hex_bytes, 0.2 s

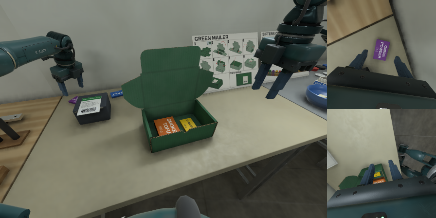R 278 180 313, -1 100 0, 21 0 -98, 40. L -427 305 539, -22 97 8, 33 0 94, 76. Base. Head 9 38. Camera 382, 0 62 78, 100 0 0

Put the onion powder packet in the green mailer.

800800800800800800A2780B80581C8137F37E64EE800800800800800
